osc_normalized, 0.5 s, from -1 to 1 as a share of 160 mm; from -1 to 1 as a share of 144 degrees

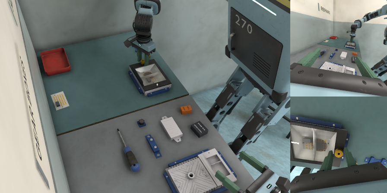R 363 -348 52, 0 0 -100, 37 -93 0, 35. L 395 334 184, 26 -96 -7, -96 -25 -16, 110. Base. Camera 801 574 873, -31 -62 -72, -91 42 2

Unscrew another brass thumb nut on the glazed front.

[0.003, 0.002, 0.001, 0.001, 0.003, -0.406, 0.37, 0.000, 0.000, 0.000, 0.000, 0.000, 0.000, -1.00, 0.000, 0.000, 0.000]
